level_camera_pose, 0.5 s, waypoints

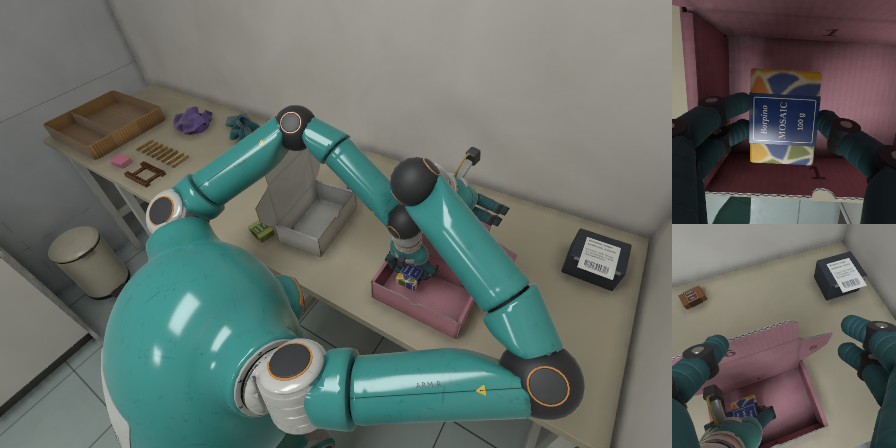R 223 508 537, 60 65 48, 62 0 -78, 86, tips 0 -52 146, 12 51 147, -12 51 147. L 119 768 572, 13 97 20, 83 0 -56, 47, tips 0 32 145, 12 -32 147, -12 -32 147. Base. Camera 855, -7 71 70, 100 10 0
R556627384560565548562500422086t500500500i500500500m500500500 L530692393513597520583500444047t500500500i500500500m500500500 B500500500

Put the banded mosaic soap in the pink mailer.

R556627384560564548562500422086 L530706394514597520583500444032t500489497i500509499m500509499
